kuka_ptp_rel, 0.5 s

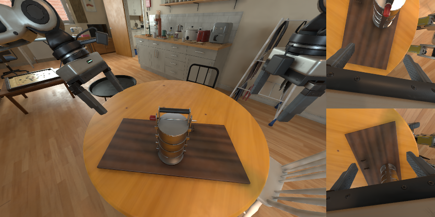R joints 128 54 -106 106 -65 99 -40, 395 -245 324, 0 0 -100, -100 -2 0, 110. L joints 119 64 -99 111 124 -83 -41, 386 200 308, 1 -43 -90, -100 -3 0, 110. Torso joints 371. Base. Camera 125 10 495, 77 9 -63, 11 -99 0

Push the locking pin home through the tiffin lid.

END
